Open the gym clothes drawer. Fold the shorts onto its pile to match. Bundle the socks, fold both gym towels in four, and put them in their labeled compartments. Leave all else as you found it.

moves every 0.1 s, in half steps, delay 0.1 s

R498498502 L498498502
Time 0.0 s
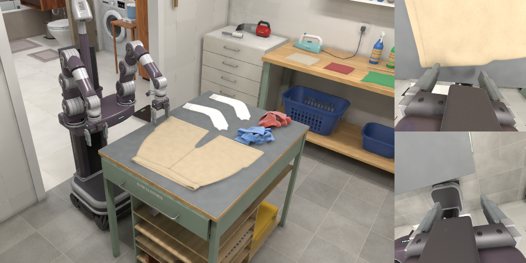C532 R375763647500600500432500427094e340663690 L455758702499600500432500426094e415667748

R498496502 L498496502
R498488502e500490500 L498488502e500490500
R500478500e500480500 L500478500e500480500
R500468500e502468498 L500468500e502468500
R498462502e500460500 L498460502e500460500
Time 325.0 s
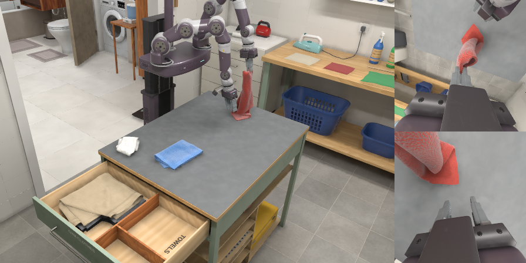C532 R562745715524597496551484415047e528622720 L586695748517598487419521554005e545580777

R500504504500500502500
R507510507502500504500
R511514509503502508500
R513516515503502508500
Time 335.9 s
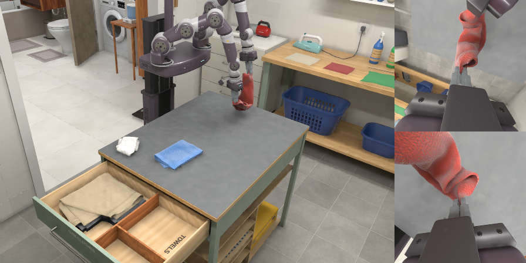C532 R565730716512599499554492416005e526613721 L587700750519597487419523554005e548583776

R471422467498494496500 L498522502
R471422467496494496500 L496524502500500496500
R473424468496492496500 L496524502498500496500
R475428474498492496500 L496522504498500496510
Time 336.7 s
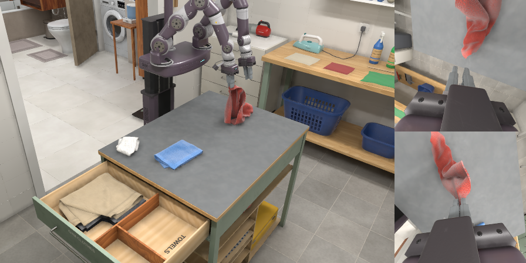C532 R556703706518598497560486422005e507590716 L587710750521596480420528553015e556588773

R491448491498496496500 L492514497481506512500
R489440491498494496500 L488518497477508514516
R489442491498494496500 L488520497475510516500
R489448491498496496500 L488520497478508518504
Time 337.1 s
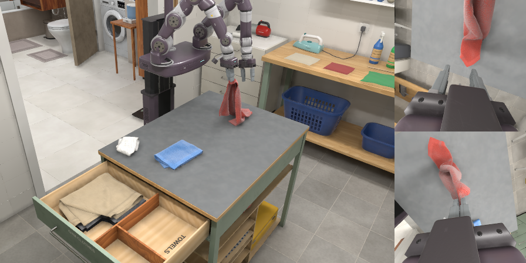C532 R555692704521598496562483424005e499584717 L585713749511594466420528553050e563591776

R491456493498496496500 L488522497482508522500
R493462493498496496500 L486524497484508524500
R495466492498498496500 L484524498484508526500
R493468493498498496500 L482524496484506526505
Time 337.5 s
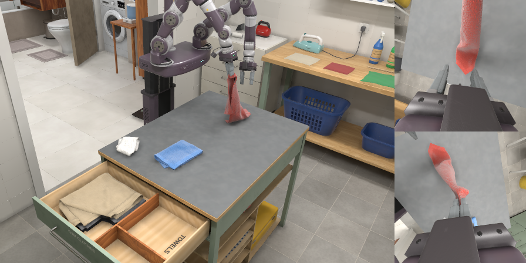C532 R553683702524597494564480426005e491579718 L583718749494589454419522554054e572598780

R491466495496498496500 L479524494486506525500
R491460495496496496500 L479524494486506525500
R491452493497496494500 L481520494488506523500
R491442491497496492500 L483520492490504523500
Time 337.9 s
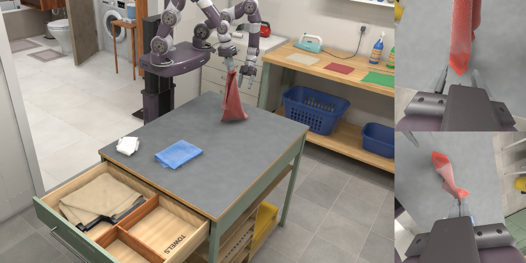C532 R552675701527596493565477428005e485576719 L580724747475580446418512556059e580608782

R489432489495496492500 L483518490490502523500
R487422489493494493500 L481518490490502521500
R487412489493494493500 L481516490490502521500
R489412489495494494500 L483514488492502519500
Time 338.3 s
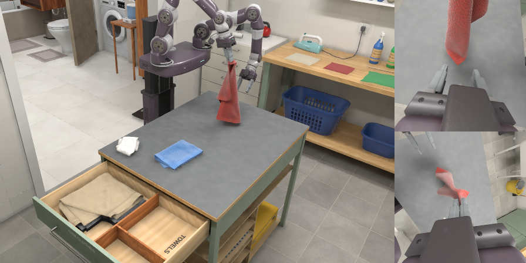C532 R550661699532594490566470431005e474573721 L576728745462571441418503557059e586617783

R491430491495496494500 L487510489493502515500
R493452493 L491506493497502510500
R494478497 L494502497
R496492500
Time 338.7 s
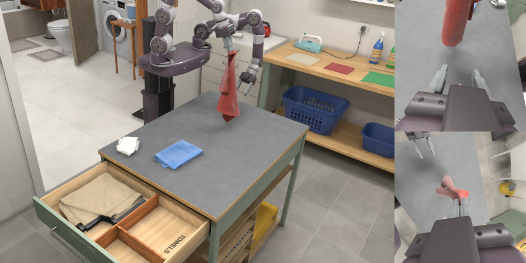C532 R549648697536593489566466433005e466571723 L574730743454565439419497558059e588625782

hold
R498498500
hold
hold
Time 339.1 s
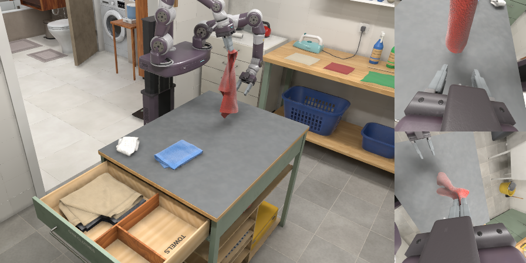C532 R549647697535593489566466433005e465571723 L574730743454565439419497558059e589625782

R496498498
hold
L496498498
hold
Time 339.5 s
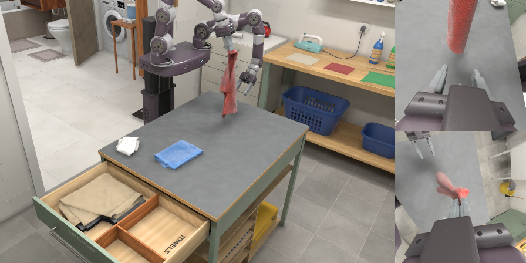C532 R549647697535593489566466433005e465571723 L574730743454565439419497558059e588625782

hold
hold
hold
hold
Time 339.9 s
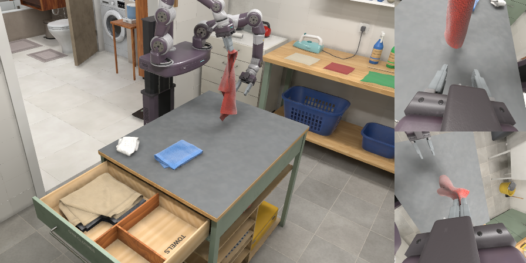C532 R549647697535593489566466433005e465571723 L574730743454565439419497558059e588625782

hold
hold
hold
hold
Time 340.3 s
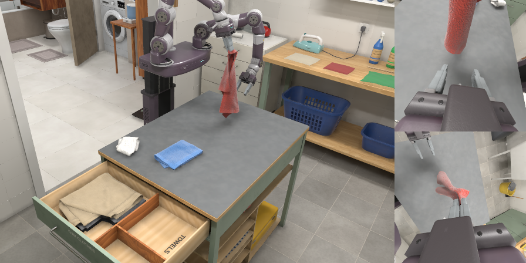C532 R549647697535593489566466433005e465571723 L574730743454565439419497558059e588625782

hold
hold
hold
hold
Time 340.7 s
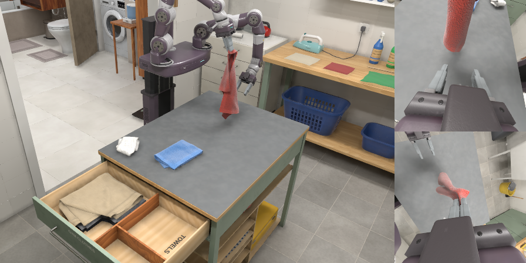C532 R549647697535593489566466433005e465571723 L574730743454565439419497558059e588625782

hold
hold
hold
hold
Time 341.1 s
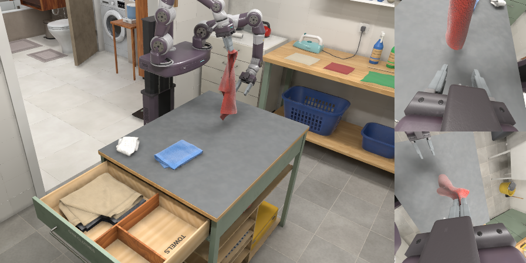C532 R549647697535593489566466433005e465571723 L574730743454565439419497558059e588625782

hold
hold
hold
hold
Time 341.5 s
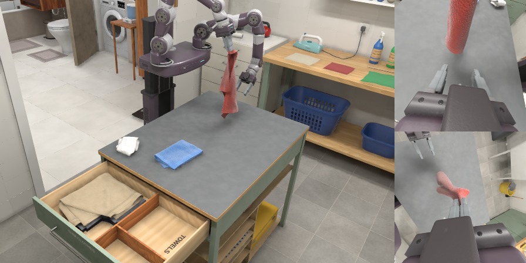C532 R549647697535593489566466433005e465571723 L574730743454565439419497558059e588625782

hold
hold
hold
hold
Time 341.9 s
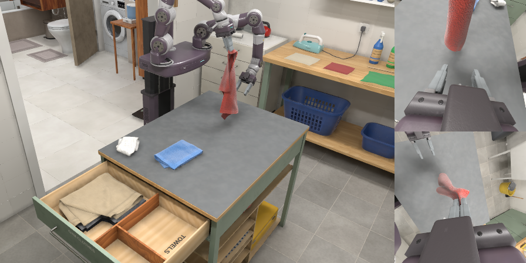C532 R549647697535593489566466433005e465571723 L574730743454565439419497558059e588625782

hold
hold
hold
hold
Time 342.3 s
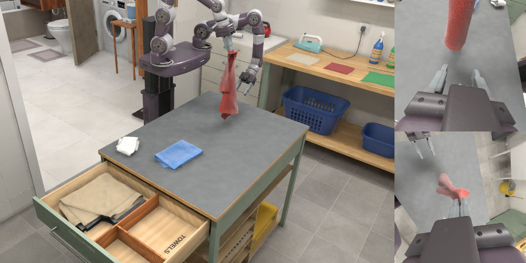C532 R549647697535593489566466433005e465571723 L574730743454565439419497558059e588625782

hold
hold
hold
hold
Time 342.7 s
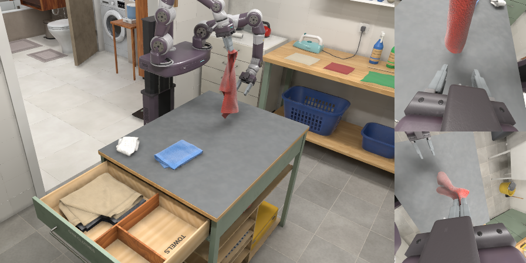C532 R549647697535593489566466433005e465571723 L574730743454565439419497558059e588625782

hold
hold
hold
hold
